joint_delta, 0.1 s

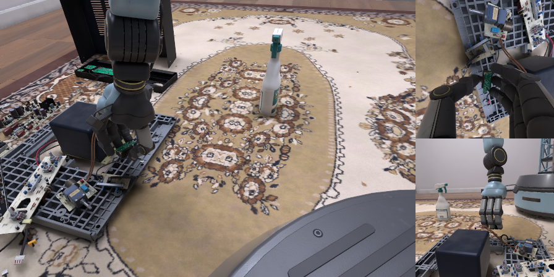R joints 7 84 13 91 2 -5 -39, 701 104 106, 19 21 -96, 84 47 27, 25, tips 0 -24 175, 30 20 177, 0 24 178, -30 22 177. Torso joints 164. Camera 172 140 523, 70 -34 -63, -46 -89 -3

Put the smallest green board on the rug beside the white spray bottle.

R512499493497480512483485t500502499i500500500m500497499r500500500
